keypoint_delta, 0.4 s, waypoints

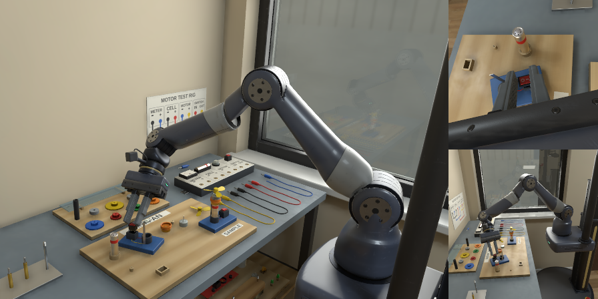R -203 504 860, -22 70 -68, -95 1 32, 20. Base. Camera 586, 2 33 94, 100 -6 0

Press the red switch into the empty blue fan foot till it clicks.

R499501501480501507517501494 B500500500
